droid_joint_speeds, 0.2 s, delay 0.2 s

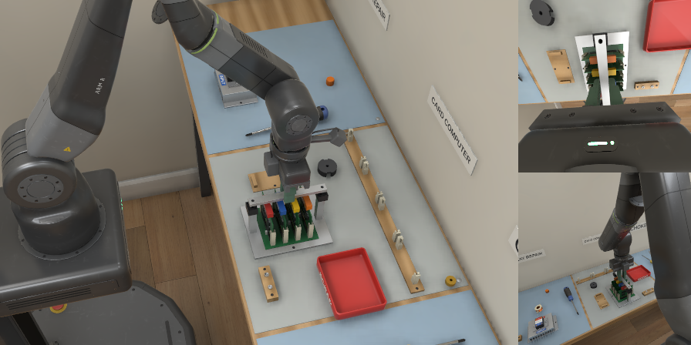R joints -2 38 100 0 43 2, 494 -48 115, 0 0 -100, 1 -100 0, 15. Torso joints 486. Base. Camera 255 -790 1121, 15 62 -77, 97 -24 0

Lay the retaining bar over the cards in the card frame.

[0.00, 0.08, 0.02, 0.00, -0.10, 0.00, 1.00, 0.000, 0.000, 0.000, 0.00]
